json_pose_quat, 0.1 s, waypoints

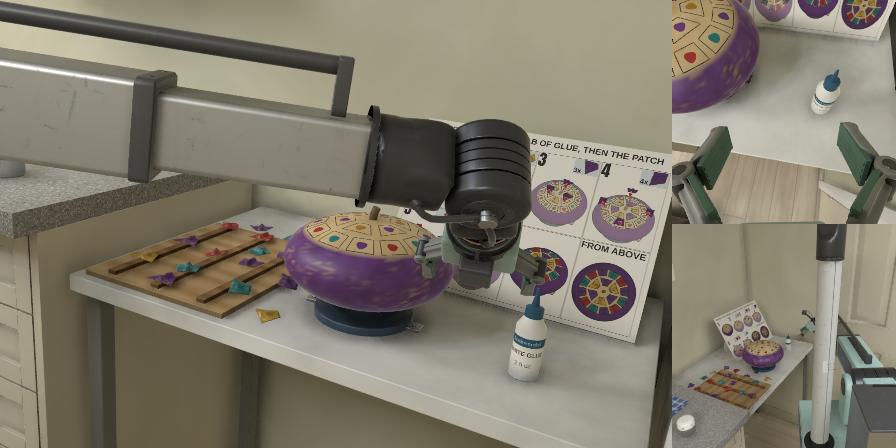R 870 177 955, 22 72 -66, 96 -29 0, 96. Base. Camera 683 -514 1215, 3 96 -29, 100 -1 8
{"arm": {"position": [0.870, 0.177, 0.955], "rotation": [0.245, -0.734, -0.542, -0.329], "gripper": 0.096}, "base": [0.000, 0.000, 0.000]}

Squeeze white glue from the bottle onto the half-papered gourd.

{"arm": {"position": [0.921, 0.171, 0.898], "rotation": [0.255, -0.741, -0.464, -0.412]}}
